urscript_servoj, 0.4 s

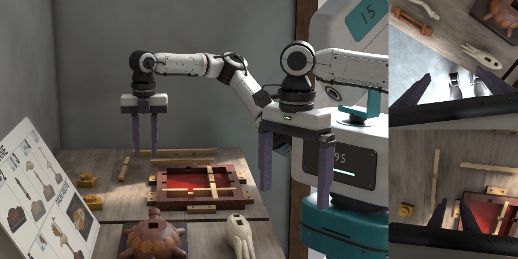R joints 29 123 -22 96 -59 97 124, 280 -554 855, 0 1 -100, -75 66 1, 36. L joints 141 20 -112 81 -44 97 -126, 429 98 936, 0 0 -100, 0 -100 0, 128. Torso joints 92. Base. Camera 1332 816 1342, -65 -72 -24, -74 67 -1
servoj([0.5021, 2.1495, -0.3891, 1.6728, -1.0353, 1.6895, 2.1722]) # right
rq_move(184) # right
servoj([2.4560, 0.3501, -1.9521, 1.4060, -0.7654, 1.6982, -2.1965]) # left
rq_move(0) # left
set_torso([0.092])
set_base([0.000, 0.000, 0.0000])

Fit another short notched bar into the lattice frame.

servoj([0.3113, 2.0596, -0.2952, 1.3925, -1.1184, 1.6966, 1.9981]) # right
servoj([2.4550, 0.3507, -1.9528, 1.4072, -0.7656, 1.6978, -2.1962]) # left
set_base([0.000, 0.000, -0.0001])
